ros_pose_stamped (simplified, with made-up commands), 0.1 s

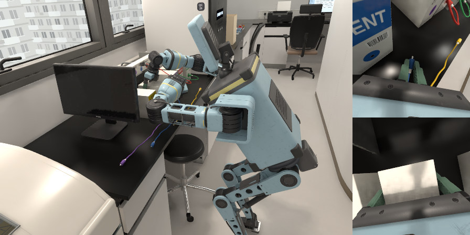R 669 -140 951, 34 2 -94, 1 -100 -2, 110. L 490 -186 889, 30 -60 -74, -82 -56 12, 13. Base. Camera -68 1191 1504, 34 -82 -45, -93 -36 -6
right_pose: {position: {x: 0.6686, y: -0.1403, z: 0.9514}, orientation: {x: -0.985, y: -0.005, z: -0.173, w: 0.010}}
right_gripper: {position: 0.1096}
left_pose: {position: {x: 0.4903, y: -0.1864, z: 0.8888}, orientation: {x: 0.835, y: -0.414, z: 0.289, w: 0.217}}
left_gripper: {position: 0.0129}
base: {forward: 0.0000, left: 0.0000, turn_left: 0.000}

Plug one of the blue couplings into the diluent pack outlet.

right_pose: {position: {x: 0.6686, y: -0.1401, z: 0.9519}, orientation: {x: -0.985, y: -0.005, z: -0.173, w: 0.010}}
right_gripper: {position: 0.1100}
left_pose: {position: {x: 0.4898, y: -0.1559, z: 0.8926}, orientation: {x: 0.865, y: -0.344, z: 0.298, w: 0.214}}
left_gripper: {position: 0.0003}
base: {forward: -0.0001, left: 0.0000, turn_left: 0.000}
